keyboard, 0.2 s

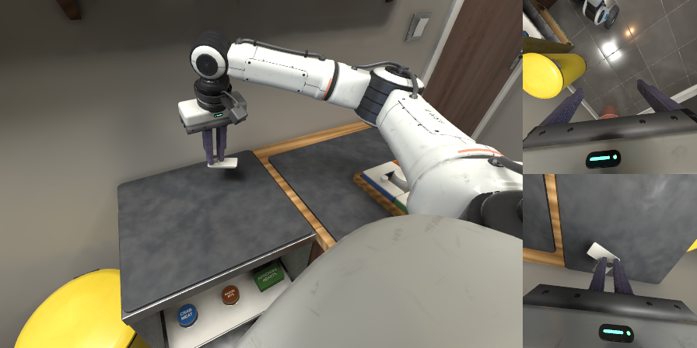R -116 354 490, -13 97 22, -87 -1 -50, 16. L -467 353 -223, 0 100 0, 2 0 -100, 128. Base. Head -48 40. Camera 479, 0 64 77, 100 0 0

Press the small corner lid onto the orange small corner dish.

R> d49 w7 e6 x16
